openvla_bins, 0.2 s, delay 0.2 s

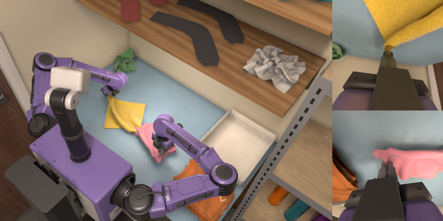R -19 191 1331, -4 64 76, -69 -57 44, 8. L -332 -98 1557, -48 23 85, -64 57 -52, 3. Base. Camera 1189, 4 -64 -76

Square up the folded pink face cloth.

127 123 122 126 139 141 11 128 128 128 128 128 128 7 128 128 128
